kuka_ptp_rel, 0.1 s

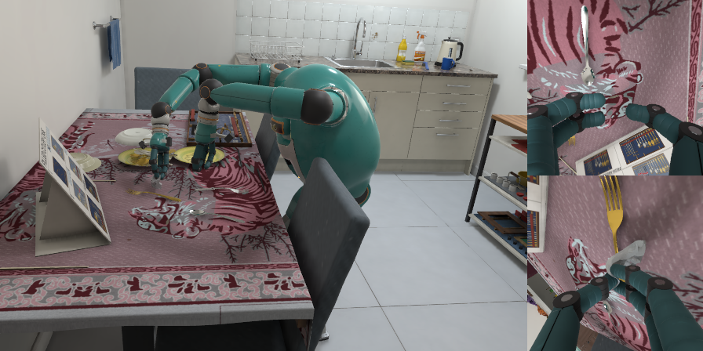R joints 111 40 -94 72 -62 40 -11, 618 52 70, 13 56 -82, -54 -65 -53, 0, tips 0 -5 146, 12 2 146, -12 3 148. L joints 108 87 -75 108 -84 84 106, 516 309 184, 14 2 -99, 51 86 9, 21, tips 0 20 130, 12 -18 130, -12 -18 130. Torso joints 398. Base. Camera 744 1532 690, -30 -87 -38, -95 31 6

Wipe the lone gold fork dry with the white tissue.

R: PTP_REL {A1 -0.95, A2 -2.25, A3 0.68, A4 -3.54, A5 0.45, A6 0.62, A7 -1.68}
R: SET_thumb({thumb_x 0.0, thumb_y 1.9, thumb_z -0.2})
R: SET_middle({middle_x 0.0, middle_y -0.7, middle_z -0.9})
L: GRIP(21.5)
